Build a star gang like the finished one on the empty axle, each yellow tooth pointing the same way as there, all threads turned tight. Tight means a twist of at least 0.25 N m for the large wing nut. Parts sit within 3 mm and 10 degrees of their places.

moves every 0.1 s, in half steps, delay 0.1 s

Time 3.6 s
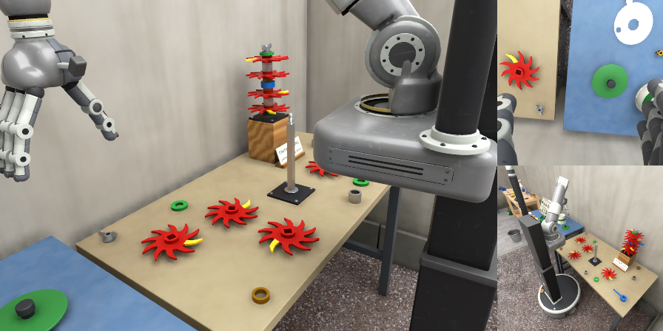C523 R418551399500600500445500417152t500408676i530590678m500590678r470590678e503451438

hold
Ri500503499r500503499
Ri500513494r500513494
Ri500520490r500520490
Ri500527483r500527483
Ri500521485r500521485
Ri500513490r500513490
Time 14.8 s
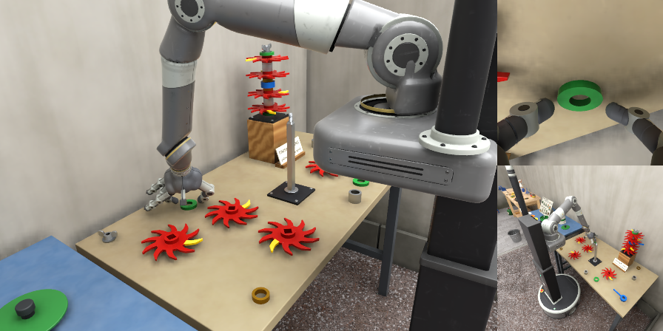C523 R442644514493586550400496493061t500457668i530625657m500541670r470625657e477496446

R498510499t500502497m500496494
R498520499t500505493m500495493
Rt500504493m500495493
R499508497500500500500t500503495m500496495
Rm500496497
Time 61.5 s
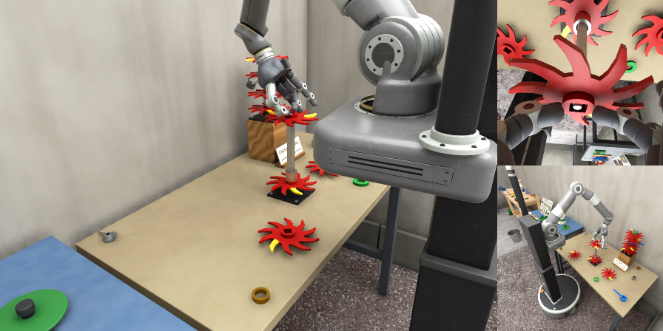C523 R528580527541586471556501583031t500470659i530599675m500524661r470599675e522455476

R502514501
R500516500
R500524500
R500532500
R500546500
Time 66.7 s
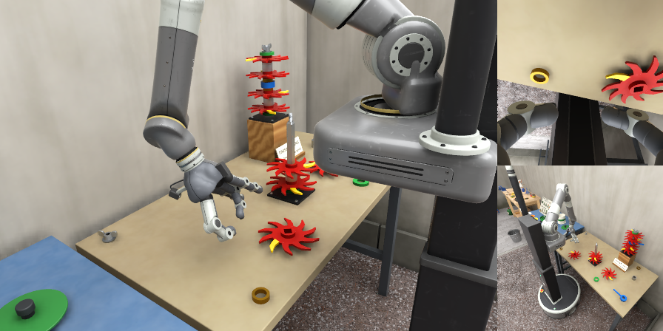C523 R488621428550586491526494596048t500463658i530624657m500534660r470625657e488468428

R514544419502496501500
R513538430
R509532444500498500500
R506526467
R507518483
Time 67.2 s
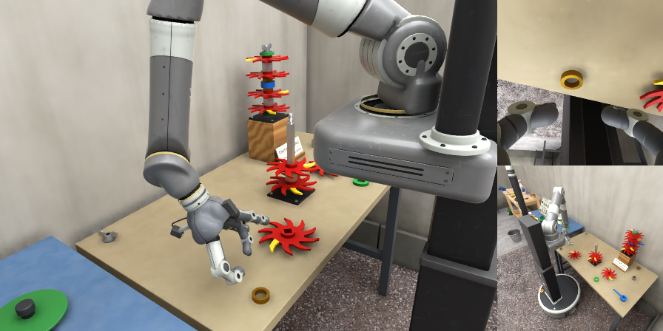C523 R491631411550586494523493597048t500463658i530624657m500534660r470625657e483476418

R506508494
hold
R500500500
hold
R500502500
R505510498
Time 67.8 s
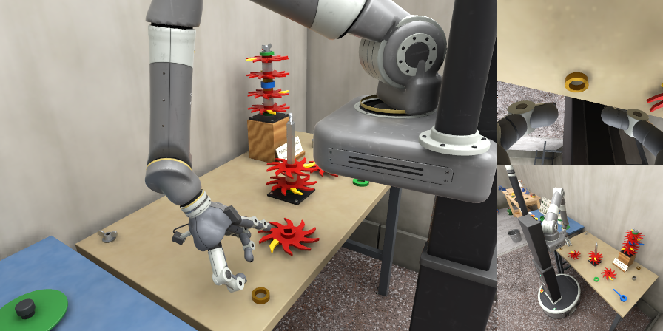C523 R492632410550586494524494597048t500463658i530624657m500534660r470625657e482477417

R513522498
R518536496
R522544493
R522544493
R521538495
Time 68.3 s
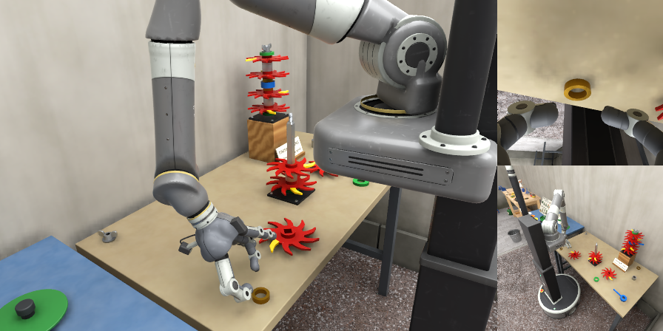C523 R496641409550586493524493597048t500463658i530624657m500534660r470625657e478485416

R515528497499500502500
R508518498
R504508500
hold
hold
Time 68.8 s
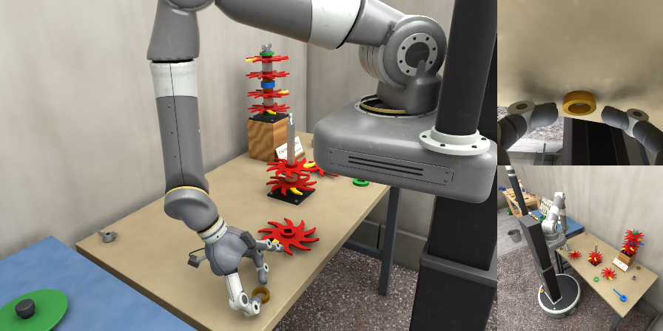C523 R499647408550586493524494597048t500463658i530624657m500534660r470625657e477489416

hold
Rt500504500m500495500
hold
Rm500495500
Rt500506500m500495500
Rt500506500m500495500
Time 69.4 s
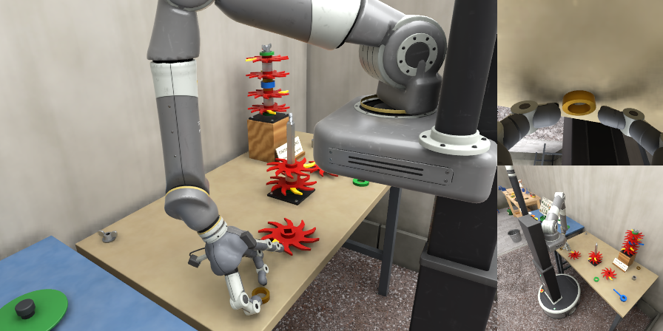C523 R499646408550586493524494597039t500467658i530624657m500529660r470625657e477489416

Rm500495500
Rt500504500m500495500
Rt500500499m500497498
R500502500t500503497i500496504m500491495r500496504
Rt500507496i500493506m500486493r500493506
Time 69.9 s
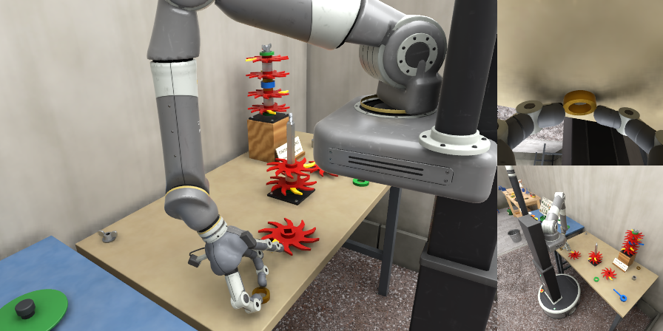C523 R499647408550586493524494597032t500470658i530624658m500525660r470624658e477489416

Rt500509496i500492506m500485493r500493506
Rt500510496i500492506m500484493r500492506
Ri500492506r500492506
Ri500492505r500492506
Ri500492505r500492505
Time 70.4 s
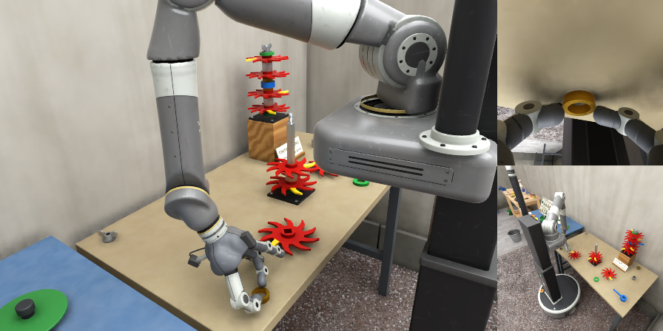C523 R499646408550586493524494597031t500470658i530615665m500525660r470612667e477489416

Ri500492505r500493505
Ri500492505r500494503
hold
hold
R500500500i500492505r500496502
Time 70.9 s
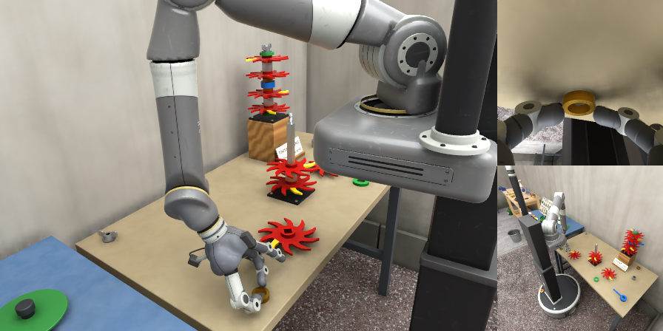C523 R499646408550586494524493597031t500470658i530612666m500525660r470603673e477489415

Rr500494503
R501498498
R501494498i500492505r500496502
R500486500i500492505r500496501
R502474505i500492505
R506456519i500492504e516460522
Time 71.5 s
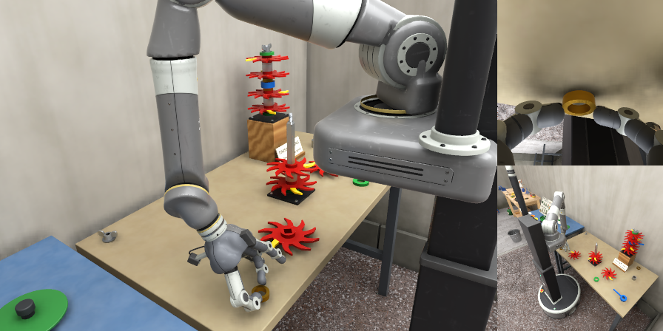C523 R499644408550587494524494597031t500470658i530604671m500525660r470595676e478485416

R508440536i500492504e524444531
R514434555500496500500e531438532
R519432571500490500500
R520434577501486498500
R520436581501486498500
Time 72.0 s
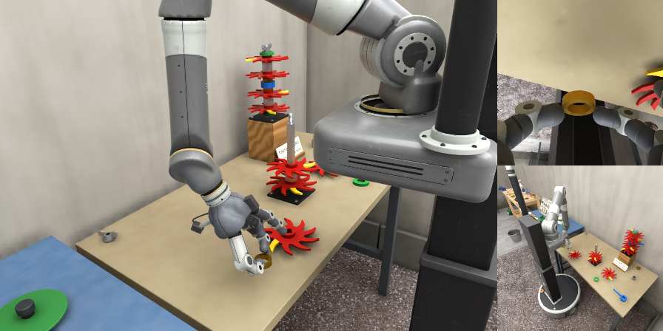C523 R502627422549587496519494598031t500470658i530596675m500525660r470594676e487468425

R520436581501484498500
R520436581501482498500
R519436580501480498500
R519436580501480498500
R520436581501478498500
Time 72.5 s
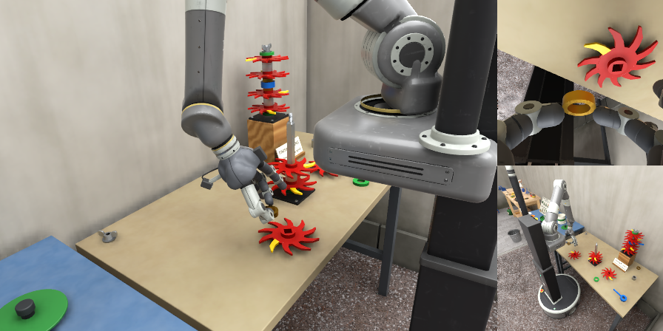C523 R508609445549587504503494600031t500470658i530596676m500525660r470594676e501453431

R520436581501478498500
R520438578501478498500
R519438580501476498500
R520438581502478496500
R521438584504478497500
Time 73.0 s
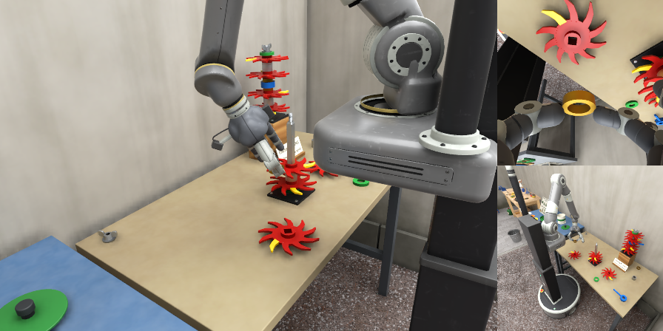C523 R514591468547587514482495598031t500470658i530596676m500525660r470594676e517441434

R518440585503478499500
R520444586501478498500
R520450590501478498500
R521454593503480499500
R523462594503482499500
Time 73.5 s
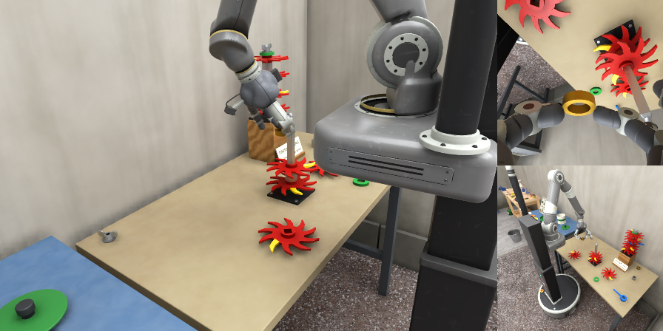C523 R520576492544587523462495592031t500470658i530596676m500525660r470594676e531434437

R524470596501484498500
R523480598501486498500
R522490595503488499500
R519498580502490501500
R515504565502494501500
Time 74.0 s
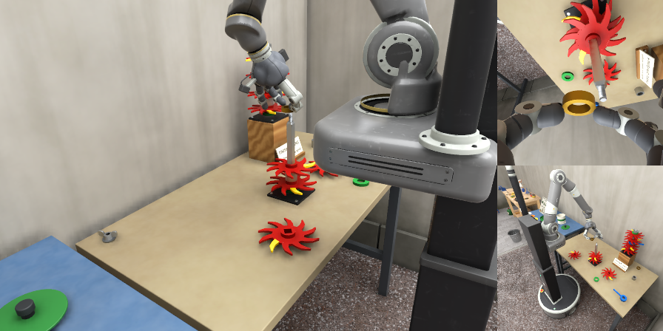C523 R526570519541587529450495586031t500470658i530596676m500525660r470594676e532435445

R511508544
R505506525
R502502510
R501500503
hold
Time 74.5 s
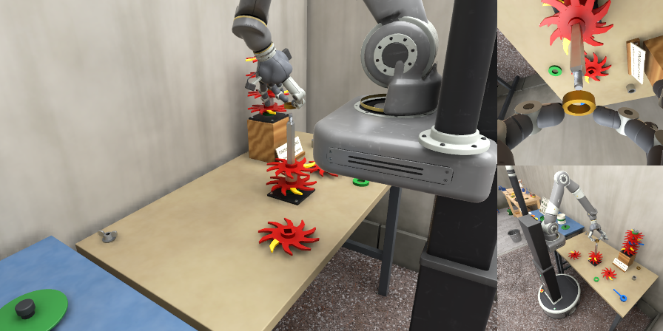C523 R528571527540587530448494585031t500470658i530596676m500525660r470594676e530437449

hold
R498508499498500499500
R498514499
R497522501498500499500
R498526499
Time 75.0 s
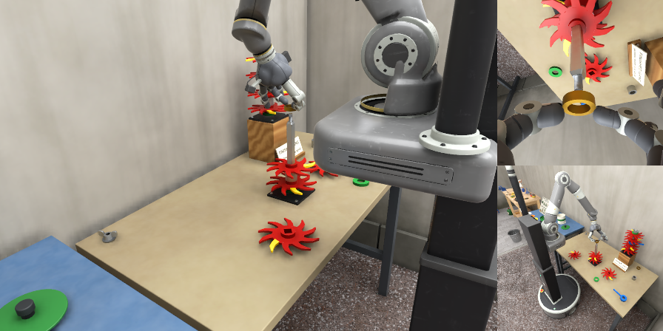C523 R528574527541587529448495586031t500470658i530596676m500525660r470594676e527438450

R500528500
R500528500
R500528500
R501528498
R501524498
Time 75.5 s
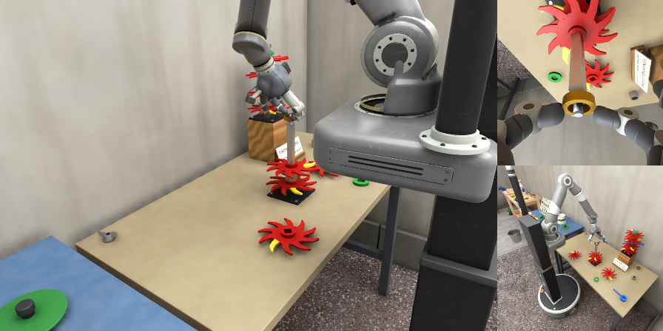C523 R528582527541587529448496586031t500470658i530596676m500525660r470594676e522443453

R500520500
R500518500
R500518500
R500524500
R500534500
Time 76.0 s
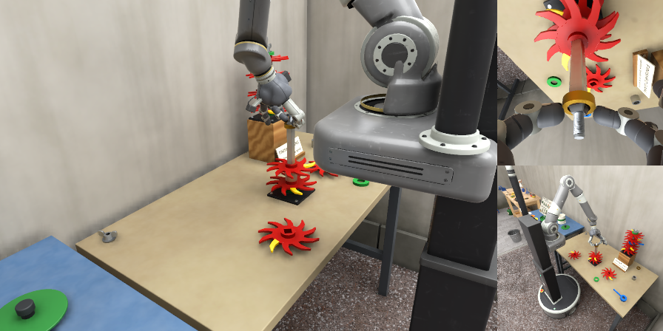C523 R528588527541587529448495586031t500470658i530596676m500525660r470594676e518446456

R498550499
R498564499
R500580500
R500588500
R500574500
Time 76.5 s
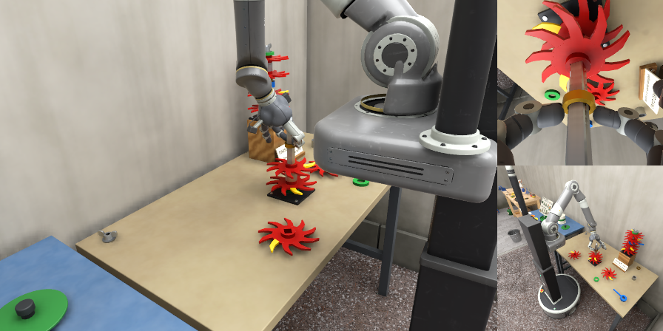C523 R528608527541586529449496586031t500470658i530596676m500525660r470594676e504460463

R498550499
R501530498
R500520500
R500512500
R500510500t500512495i500499501
